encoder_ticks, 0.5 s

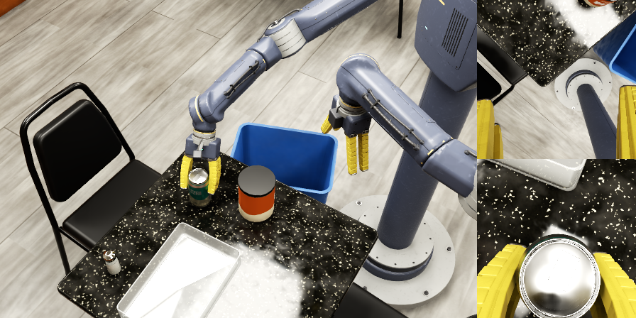R joints 60 9 -60 48 85 -69 -8, 800 -19 820, 28 41 -86, 83 -56 0, 60. L joints 92 45 -83 121 -124 119 -143, 487 202 1096, 0 0 -100, 0 -100 0, 110. Camera 1014 928 2106, -21 -60 -77, -94 35 -1
2731,2149,1360,2594,3014,1260,1953,60,3099,2557,1102,3424,634,3399,417,110

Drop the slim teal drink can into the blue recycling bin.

2731,2149,1360,2594,3015,1260,1953,57,3099,2557,1102,3424,634,3399,416,110
